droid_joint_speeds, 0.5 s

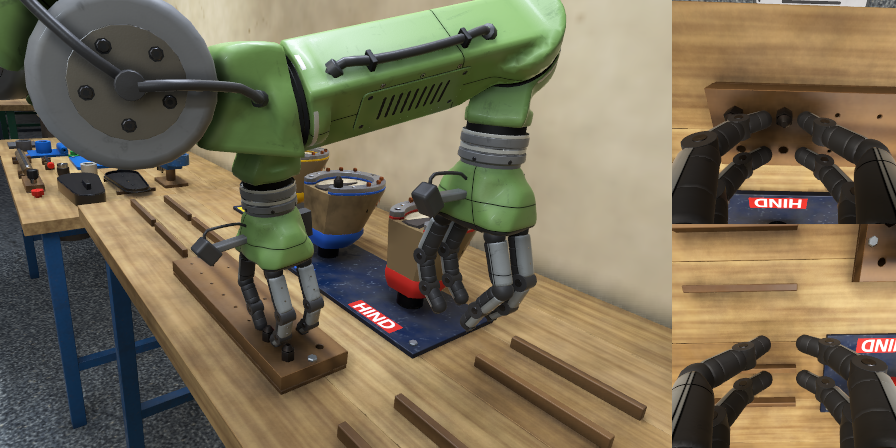R joints 12 -22 53 73 132 132 30, 434 -272 115, 0 0 -100, 0 100 0, 21, tips 19 -19 146, 18 19 146, -18 19 147, -18 -19 147. L joints -55 -22 54 58 27 -104 -2, 318 -101 42, 12 0 -99, 0 100 0, 21, tips 19 19 146, 18 -19 146, -18 -19 147, -18 19 147. Torso joints 822. Base. Camera 58 -527 346, 58 74 -33, 80 -60 6

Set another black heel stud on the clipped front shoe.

[0.00, 0.00, 0.00, 0.00, 0.00, 0.00, 0.00, 0.83, 0.000, 0.000, 0.000, 0.000, 0.000, 0.000, 0.000, 0.000, 0.000, 0.000, 0.000, 0.000, 0.02, 0.00, -0.01, 0.00, 0.02, 0.02, -0.03, 0.93, 0.001, -0.012, 0.000, 0.000, 0.013, 0.000, 0.000, 0.013, 0.002, 0.000, -0.014, 0.000, 0.000, 0.000, 0.000, 0.000]
